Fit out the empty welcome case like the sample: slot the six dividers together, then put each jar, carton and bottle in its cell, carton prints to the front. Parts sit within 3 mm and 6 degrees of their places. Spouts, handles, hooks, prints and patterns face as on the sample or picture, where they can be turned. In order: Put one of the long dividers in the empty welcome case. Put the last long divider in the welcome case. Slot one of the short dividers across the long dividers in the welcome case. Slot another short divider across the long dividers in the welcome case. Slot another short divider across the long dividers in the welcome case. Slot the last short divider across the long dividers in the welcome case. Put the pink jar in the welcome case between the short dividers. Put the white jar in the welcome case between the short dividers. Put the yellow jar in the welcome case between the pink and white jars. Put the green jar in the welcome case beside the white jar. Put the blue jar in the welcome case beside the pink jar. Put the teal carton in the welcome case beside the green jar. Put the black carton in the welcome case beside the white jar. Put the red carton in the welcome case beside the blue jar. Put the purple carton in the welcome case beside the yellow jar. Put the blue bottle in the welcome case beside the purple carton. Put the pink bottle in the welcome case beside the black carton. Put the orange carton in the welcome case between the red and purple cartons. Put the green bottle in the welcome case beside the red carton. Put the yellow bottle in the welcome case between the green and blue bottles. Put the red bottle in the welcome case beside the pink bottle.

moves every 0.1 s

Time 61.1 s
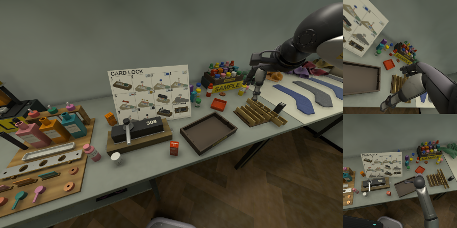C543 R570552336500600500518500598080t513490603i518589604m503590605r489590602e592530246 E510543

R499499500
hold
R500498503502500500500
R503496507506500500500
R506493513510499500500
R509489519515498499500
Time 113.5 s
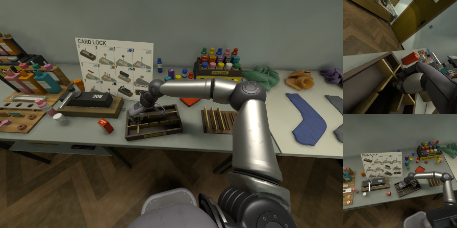C552 R464615330492600500404493474000t513535604i518546605m506545604r492532549e557558311 E487552

hold
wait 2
Rt501514494i499492497m499493496
Rt499500500i500499500m500499500
Rt500499500i500502500m500501500
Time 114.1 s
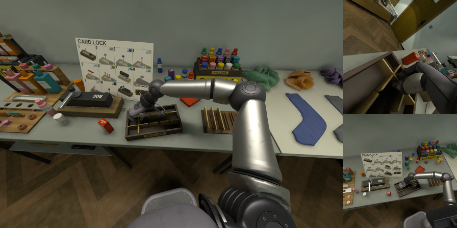C552 R464615330492600501404493474000t513533604i518547606m506546605r492532549e557558312 E487552

Rt500498500i500503500m500503500
Rt500497500i500504500m500504500
Rt500493500i500506500m500507500r500500502
Ri501504500m500505500r500501504
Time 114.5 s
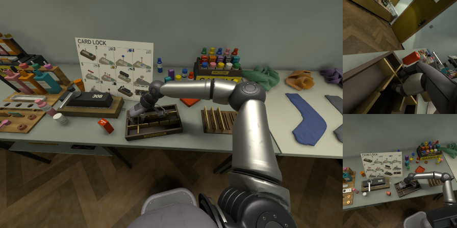C552 R464616329492600500404493474011t513528604i518552606m506551605r492532550e557559312 E487552

hold
Ri501501500r500501503
Rt500499500r500501503
R499494499i501500500
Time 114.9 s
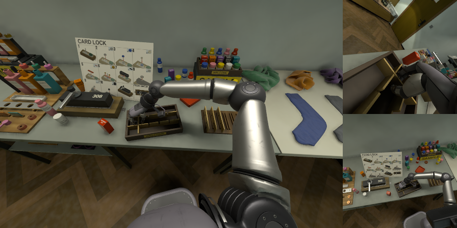C552 R464616329492600500404493474015t513526604i519554606m506553605r492533554e557559312 E487552

R499485499
R502471499
R508456500500501500500e510484493
R522452501500503499500e521483489
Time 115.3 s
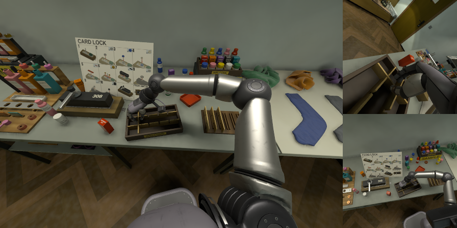C552 R465609330492600501404493474015t513525604i520553606m506553605r492533555e558556310 E487552

R541460502500505499500
R558474503500507498500
R569487504499508498500
R573494504499508498500
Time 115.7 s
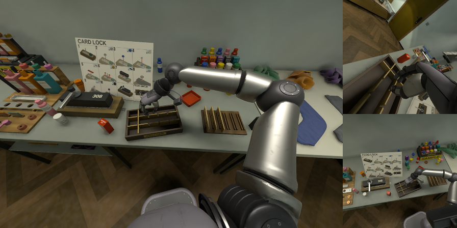C552 R483598331494600501402494481015t513525604i520553606m506553605r492533555e571552304 E487552

R574499504499508498500
R575500504500508497500e552514464
R575501504500508497500e548519463
R575500505499509497500
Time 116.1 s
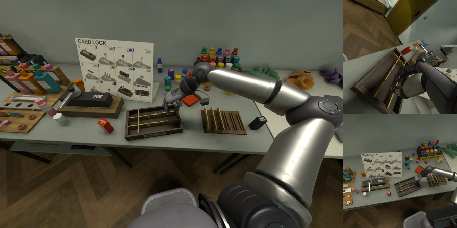C552 R507598333496600501401496490015t513525604i520553606m506553605r492533555e588556294 E487552

R575500505499509497500
R575501505499509497500
R575501505499508498500
R571505504499508498500
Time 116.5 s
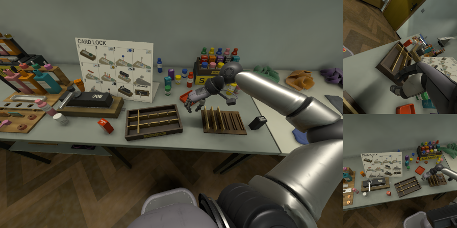C552 R531599335498600501400498500015t513525604i520553606m506553605r492533555e599562281 E487552

R564512504499507498500
R548518503499506498500
R529519502
R513515500
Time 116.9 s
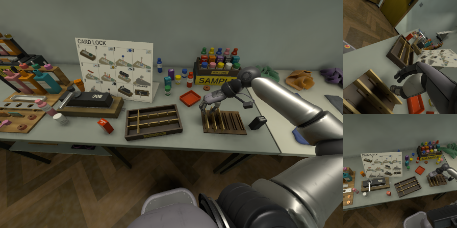C552 R546604336500600500400500506015t513525604i520553606m506553605r492533555e604568273 E487552

hold
R501504500
hold
hold
hold
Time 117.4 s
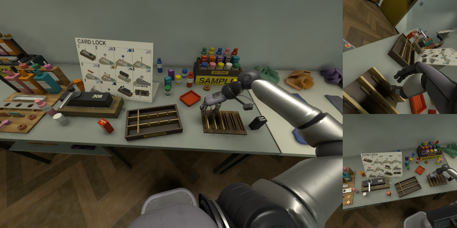C552 R546606336500600500400500506015t513525604i520553606m506553605r492533555e605569273 E487552

hold
hold
hold
R498499500
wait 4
R499506500
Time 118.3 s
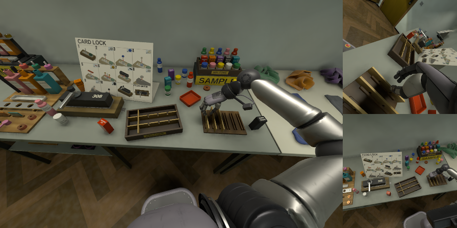C552 R546605336500600500400500506015t513525604i520553606m506553605r492533555e605568273 E487552

R499513500
R500519500
R500520500501500500500
R499518500
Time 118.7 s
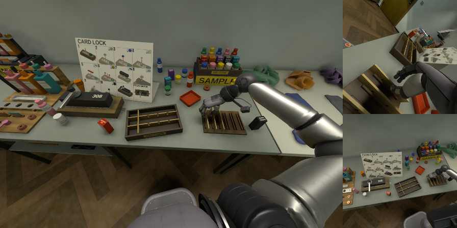C552 R546610336500600500400500506015t513525604i520553606m506553605r492533555e605569273 E487552

R499514500
R499509500
hold
hold
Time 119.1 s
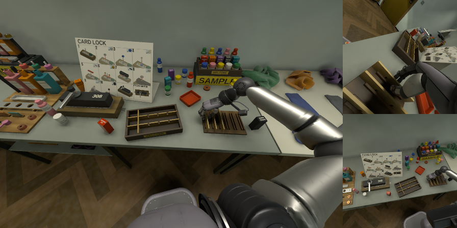C552 R546614336500600500400500506015t513525604i520553606m506553605r492533555e605570273 E487552

hold
hold
R499499499t500505500i500494500m499496501
hold
Ri500494500m500495500
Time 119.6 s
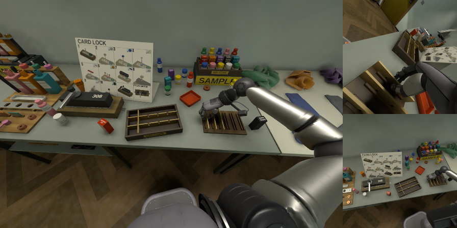C552 R546614336500600500400500506007t513529604i520548606m505550606r492533555e605570273 E487552

Rt500504500i500494500m500494500
Rt500504500i500494500m500494500
Rt500504500m500495500
Rt500505498i499495498m500498498
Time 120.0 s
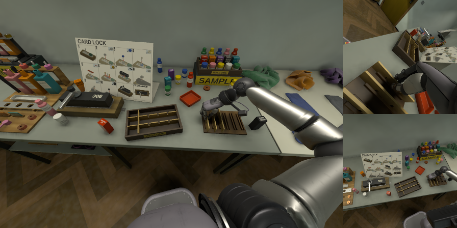C552 R546614336500600500400500506001t513531605i521544606m505545606r492533555e605570273 E487552

Rt502516493i497491496m499493495r500501498
Rt503526487i496487494m499489493r500500497
Rt504528485i496486493m499488493
Ri496485493r500500498
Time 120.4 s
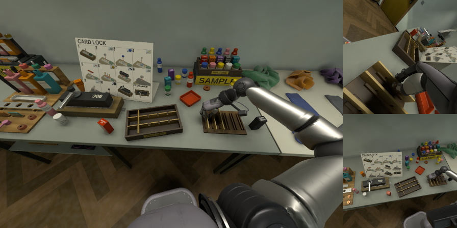C552 R546614336500600500400500506000t513533604i519544606m506544605r492534553e605570273 E487552

Rt503526486r500500498
Ri498484492r500500498
Rt504526487r500498498
Rr500498498
